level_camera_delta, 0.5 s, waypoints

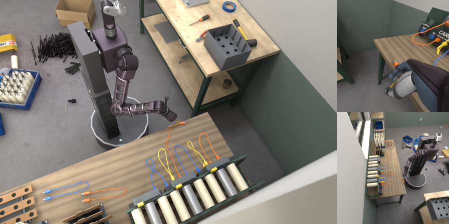R 140 1440 776, 6 90 42, 85 18 -50, 21, tips 12 22 104, 20 56 105, 5 56 105, -8 34 55, -18 33 50. Base. Camera 2232, 7 87 49, 100 -8 0

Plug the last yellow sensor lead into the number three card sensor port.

R501510500500500500499t500500500r500500500l500500500
